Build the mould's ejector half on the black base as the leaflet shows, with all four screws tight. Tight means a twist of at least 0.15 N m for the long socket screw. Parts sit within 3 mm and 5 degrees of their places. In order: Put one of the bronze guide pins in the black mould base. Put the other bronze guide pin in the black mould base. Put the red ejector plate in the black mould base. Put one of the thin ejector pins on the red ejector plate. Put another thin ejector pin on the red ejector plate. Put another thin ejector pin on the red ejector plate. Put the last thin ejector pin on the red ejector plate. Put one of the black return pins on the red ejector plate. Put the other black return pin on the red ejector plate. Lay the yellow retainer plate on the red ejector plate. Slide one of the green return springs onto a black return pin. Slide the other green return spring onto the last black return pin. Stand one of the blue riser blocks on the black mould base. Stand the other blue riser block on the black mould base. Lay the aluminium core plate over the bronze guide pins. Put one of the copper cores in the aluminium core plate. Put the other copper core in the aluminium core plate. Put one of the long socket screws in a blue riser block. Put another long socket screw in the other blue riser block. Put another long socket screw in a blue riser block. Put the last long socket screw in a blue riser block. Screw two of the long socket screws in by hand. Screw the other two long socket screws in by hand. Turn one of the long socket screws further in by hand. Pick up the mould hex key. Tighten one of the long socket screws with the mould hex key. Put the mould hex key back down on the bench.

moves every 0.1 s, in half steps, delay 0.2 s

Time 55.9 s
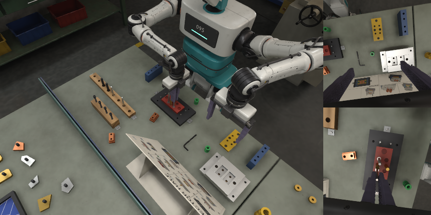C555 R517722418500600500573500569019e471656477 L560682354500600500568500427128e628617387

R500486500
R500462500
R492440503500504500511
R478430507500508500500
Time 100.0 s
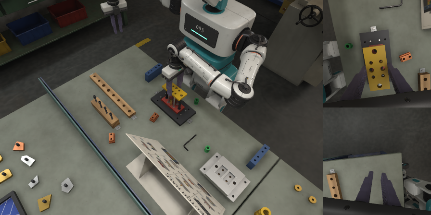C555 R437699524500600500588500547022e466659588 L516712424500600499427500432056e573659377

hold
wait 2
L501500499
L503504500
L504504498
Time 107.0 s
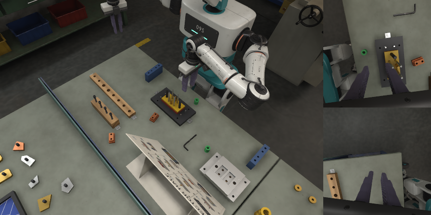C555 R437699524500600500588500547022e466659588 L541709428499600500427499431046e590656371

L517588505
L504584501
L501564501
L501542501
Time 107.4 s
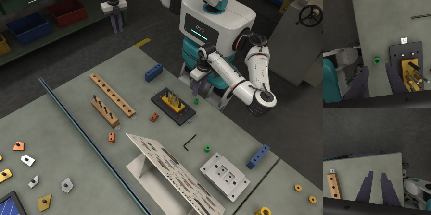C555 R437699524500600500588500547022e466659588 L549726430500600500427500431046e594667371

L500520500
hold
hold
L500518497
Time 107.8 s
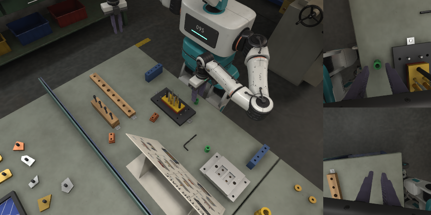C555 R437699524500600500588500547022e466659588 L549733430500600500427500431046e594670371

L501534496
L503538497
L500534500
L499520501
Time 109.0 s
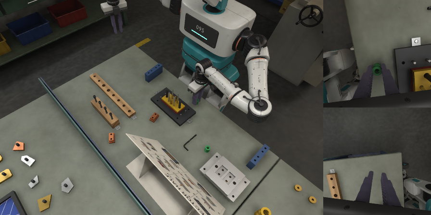C555 R437699524500600500588500547022e466659588 L549742430500600500427500431023e596675371

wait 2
L500474500
L500446500e494462495
L500426500
L500414500
L500410500
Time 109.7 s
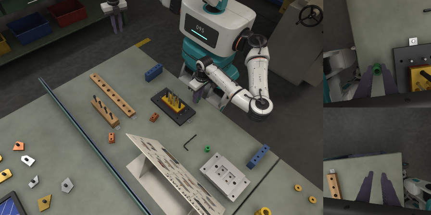C555 R437699524500600500588500547022e466659588 L549734430500600500427500431023e595668370

L499410499
L494412500
L480418501
L441448503
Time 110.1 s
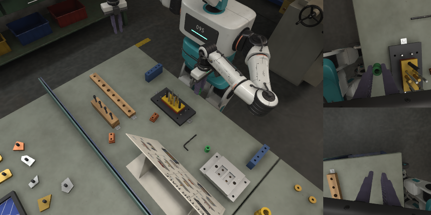C555 R437699524500600500588500547022e466659588 L549714430500600500427500431023e593657371

L401480503
L377500503
L373510504e410496535
L383520505
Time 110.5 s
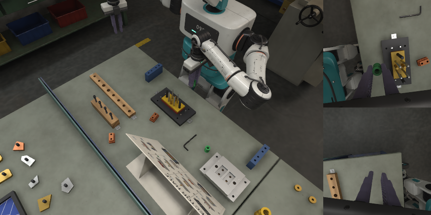C555 R437699524500600500588500547022e466659588 L533705431501600501427501431023e577653375

L401526503
L438536501
L473538500
L492526500
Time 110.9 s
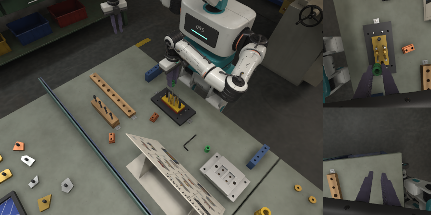C555 R437699524500600500588500547022e466659588 L510709432502600500427501431023e564655382

hold
hold
hold
hold
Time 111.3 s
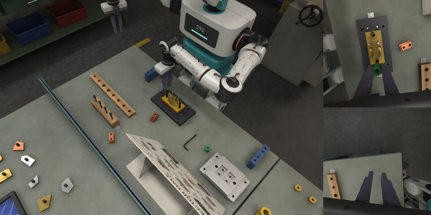C555 R437699524500600500588500547022e466659588 L508714432500600500427500431023e563657382

L501504499
L501510499
L501512499
L500510500
L500510500
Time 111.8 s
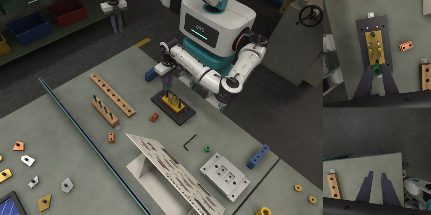C555 R437699524500600500588500547022e466659588 L509715432500600500427500431023e564658381

L500512500
L500512500
L500510500
L500510500
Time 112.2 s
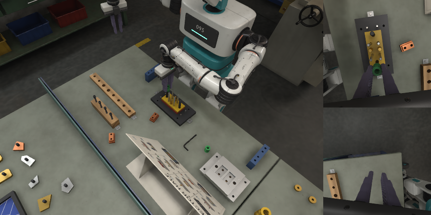C555 R437699524500600500588500547022e466659588 L509718432500600500427500431023e564659381

L500512500
L500512500
L501510499
L501510499
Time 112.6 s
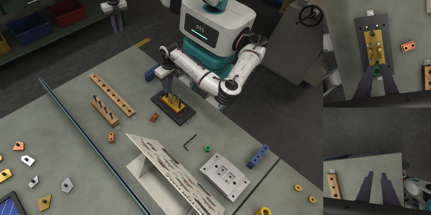C555 R437699524500600500588500547022e466659588 L509720432500600500427500431023e564660381

L500510500
L500512500
L500512500
L501510499
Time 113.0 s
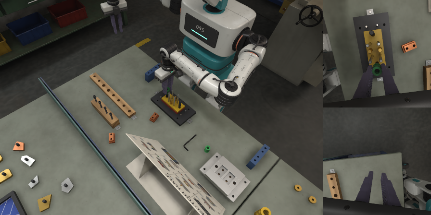C555 R437699524500600500588500547022e466659588 L509723432500600500427500431023e564662381

L501510499
L501512499
L500512500
L500510500
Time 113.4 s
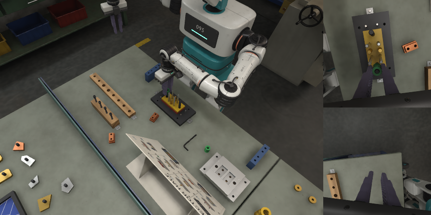C555 R437699524500600500588500547022e466659588 L509725432500600500427500431023e564663381

L500510500
L501512499
L501512499
L501512499
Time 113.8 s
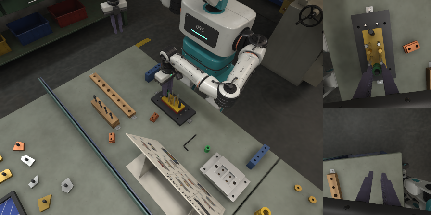C555 R437699524500600500588500547022e466659588 L508727432500600500427500431023e564664381

L501512499
L501512499
L501510499
L501506499
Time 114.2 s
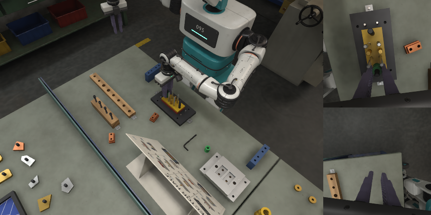C555 R437699524500600500588500547022e466659588 L508730432500600501427500431023e564666381

hold
hold
L501502499499500499511
hold
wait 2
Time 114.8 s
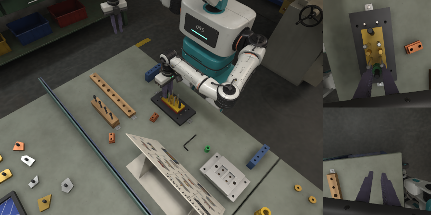C555 R437699524500600500588500547022e466659588 L508731432500600500427500431023e564666381

hold
hold
L500486500
L500460500
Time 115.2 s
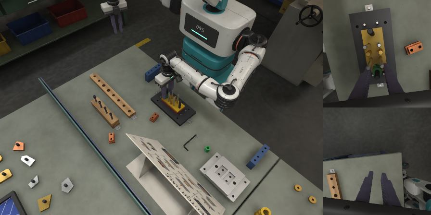C555 R437699524500600500588500547022e466659588 L509731432500600500427500431034e564666381

L499434501e499460499
Re501496501 L500420503e497452500
L507418490500500500512e510454495
L521428470
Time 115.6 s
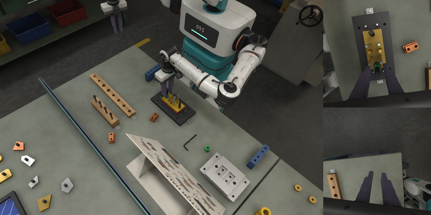C555 R437699524500600500588500547022e466658588 L509721432500600500427500431034e564659381

L538448443
L557478415
L571498397
L576506391
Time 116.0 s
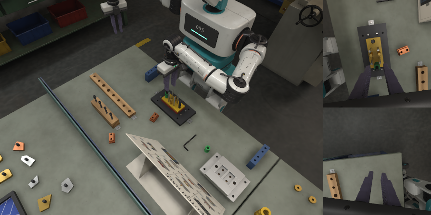C555 R437699524500600500588500547022e466659588 L515707423500600500427500431046e576655376

L574506390
L573506391e610506488
L575506392e607504497
L575504392e601506504
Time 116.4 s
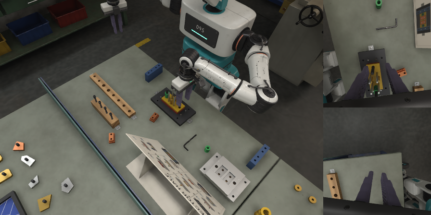C555 R437699524500600500588500547022e466659588 L530708399500600500427500431046e601658370

L573504391499502499500e593506510
L573504391
L567516401
L551538425
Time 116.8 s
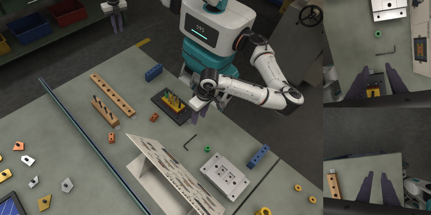C555 R437699524500600500588500547022e466659588 L546709375500600501427500432046e622659371

L533560451
L514576478
L503576494
L499560501
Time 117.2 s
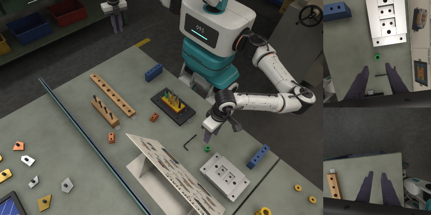C555 R437699524500600500588500547022e466659588 L556719360500600500427500432046e629663374

L499538501
L500516500
L500504500
hold
